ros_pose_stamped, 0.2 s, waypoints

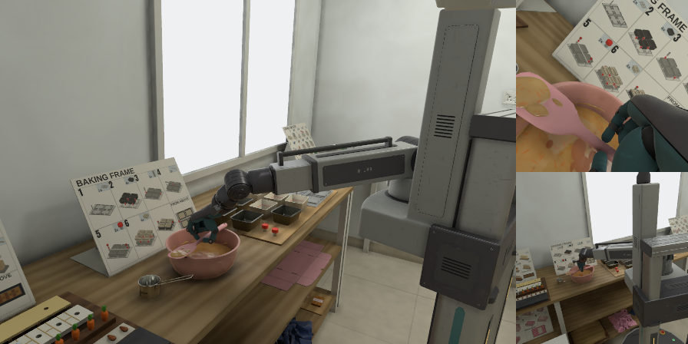R 478 502 80, 0 0 -100, 97 26 0, 0, tips 17 33 103, 19 61 104, 7 33 70, -8 29 65, -18 31 57. Base. Camera -307 1134 570, 65 -72 -25, -74 -68 4
pose: {position: {x: 0.4778, y: 0.5016, z: 0.0805}, orientation: {x: -0.610, y: -0.792, z: 0.002, w: 0.001}}
gripper: {position: 0.0000}
thumb: {thumb_x: 0.0172, thumb_y: 0.0328, thumb_z: 0.1034}
index: {index_x: 0.0186, index_y: 0.0612, index_z: 0.1037}
middle: {middle_x: 0.0070, middle_y: 0.0328, middle_z: 0.0700}
ring: {ring_x: -0.0082, ring_y: 0.0287, ring_z: 0.0652}
little: {little_x: -0.0177, little_y: 0.0309, little_z: 0.0565}
base: {forward: 0.0000, left: 0.0000, turn_left: 0.000}

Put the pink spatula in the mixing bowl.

pose: {position: {x: 0.4778, y: 0.5015, z: 0.0803}, orientation: {x: -0.610, y: -0.792, z: 0.003, w: 0.001}}
gripper: {position: 0.0120}
thumb: {thumb_x: 0.0162, thumb_y: 0.0228, thumb_z: 0.1054}
index: {index_x: 0.0166, index_y: 0.0702, index_z: 0.1057}
middle: {middle_x: 0.0070, middle_y: 0.0338, middle_z: 0.0800}
ring: {ring_x: -0.0082, ring_y: 0.0297, ring_z: 0.0722}
little: {little_x: -0.0177, little_y: 0.0309, little_z: 0.0615}
